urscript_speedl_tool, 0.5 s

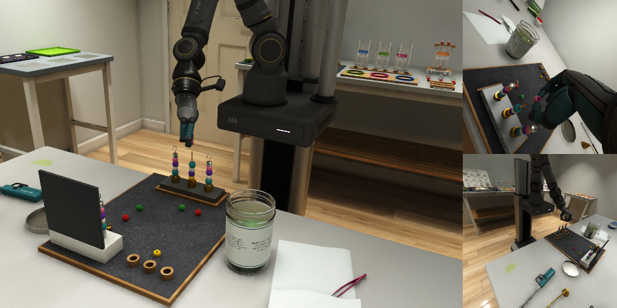R -81 326 786, 0 100 -6, -1 -6 -100, 3, tips 14 27 90, 15 48 92, 6 36 58. Base. Camera 1201, 2 40 92, 100 -4 0

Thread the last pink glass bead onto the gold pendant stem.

speedl(in_tool([0.000, -0.001, 0.012, 0.00, 0.00, 0.00]), a=5)
rq_move(255)
set_thumb([0.000, 0.000, 0.000])
set_index([0.000, 0.000, 0.000])
set_middle([0.000, 0.000, 0.000])
set_base([0.000, 0.000, 0.000])
